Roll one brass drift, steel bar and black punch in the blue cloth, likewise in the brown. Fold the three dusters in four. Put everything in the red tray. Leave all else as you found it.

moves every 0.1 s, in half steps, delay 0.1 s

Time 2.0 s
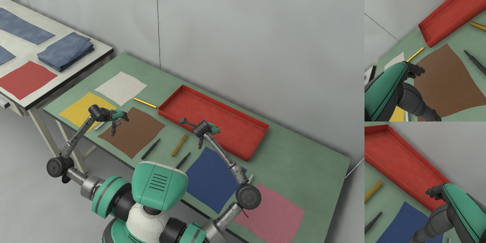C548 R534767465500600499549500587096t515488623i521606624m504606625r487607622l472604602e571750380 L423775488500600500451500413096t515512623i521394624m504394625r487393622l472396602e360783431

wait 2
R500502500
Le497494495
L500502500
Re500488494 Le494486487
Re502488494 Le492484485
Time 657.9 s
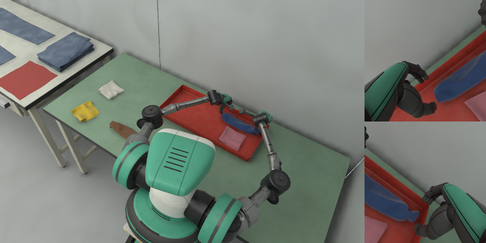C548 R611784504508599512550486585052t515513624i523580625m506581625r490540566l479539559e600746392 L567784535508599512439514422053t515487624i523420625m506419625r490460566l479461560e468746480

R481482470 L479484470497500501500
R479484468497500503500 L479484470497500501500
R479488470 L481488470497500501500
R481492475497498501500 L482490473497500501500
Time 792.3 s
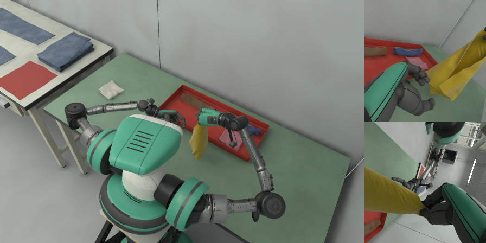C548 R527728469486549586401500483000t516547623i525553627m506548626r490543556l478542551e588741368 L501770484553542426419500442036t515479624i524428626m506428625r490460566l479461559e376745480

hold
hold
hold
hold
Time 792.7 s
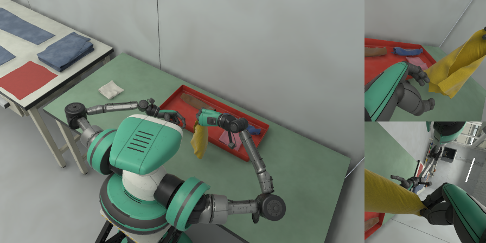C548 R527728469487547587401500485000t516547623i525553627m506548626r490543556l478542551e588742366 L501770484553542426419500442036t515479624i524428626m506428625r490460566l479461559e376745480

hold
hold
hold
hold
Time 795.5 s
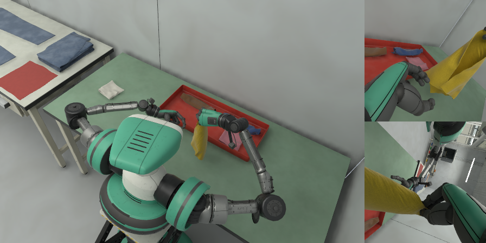C548 R528728469487547587401500485000t516547623i525553626m506548626r490543556l478542551e588742366 L501770484553542426419500442036t515479624i524428626m506428625r490460566l479461559e376745480

hold
hold
hold
hold
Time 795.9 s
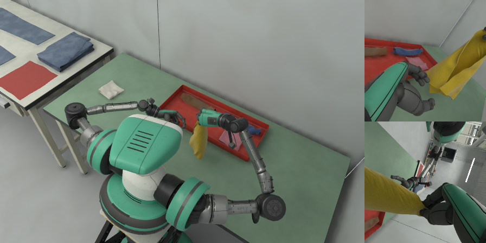C548 R528728469487547587401500485000t516547623i525553626m506548626r490543556l478542551e588742366 L501770484553542426419500442036t515479624i524428626m506428625r490460566l479461559e376745480

hold
hold
hold
hold
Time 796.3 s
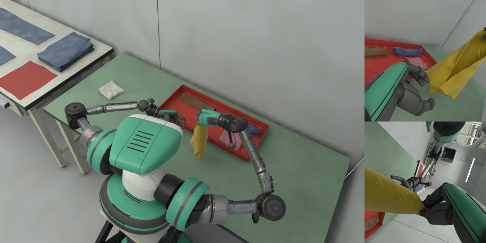C548 R528728469487547587401500485000t516547623i525553626m506548626r490543556l478542551e588742366 L501770484553542426419500442036t515479624i524428626m506428625r490460566l479461559e376745480

hold
hold
hold
hold
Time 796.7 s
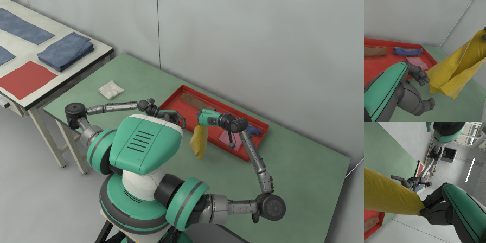C548 R528728469487547587401500485000t516547623i525553626m506548626r490543556l478542551e588742366 L501770484553542426419500442036t515479624i524428626m506428625r490460566l479461559e376745480

hold
hold
hold
hold
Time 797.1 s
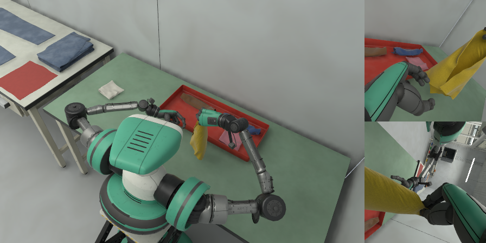C548 R528728469487547587401500485000t516547623i525553626m506548626r490543556l478542551e588742366 L501770484553542426419500442036t515479624i524428626m506428625r490460566l479461559e376745480

hold
hold
hold
hold
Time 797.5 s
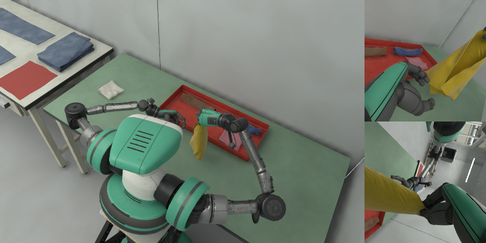C548 R528728469487547587401500485000t516547623i525552626m506548626r490543556l478542551e588742366 L501770484553542426419500442036t515479624i524428626m506428625r490460566l479461559e376745480

hold
hold
hold
hold
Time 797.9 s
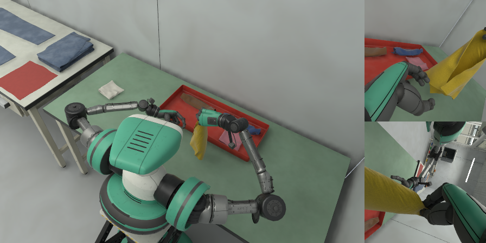C548 R528728469487547587401500485000t516547623i525552626m506548626r490543556l478542551e588742366 L501770484553542426419500442036t515479624i524428626m506428625r490460566l479461559e376745480

hold
hold
hold
hold
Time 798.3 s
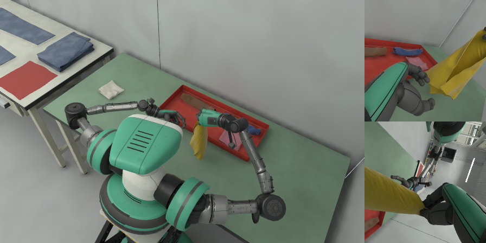C548 R528728469487547587401500485000t516547623i525552626m506548626r490543556l478542551e588742366 L501770484553542426419500442036t515479624i524428626m506428625r490460566l479461559e376745480

hold
hold
hold
hold
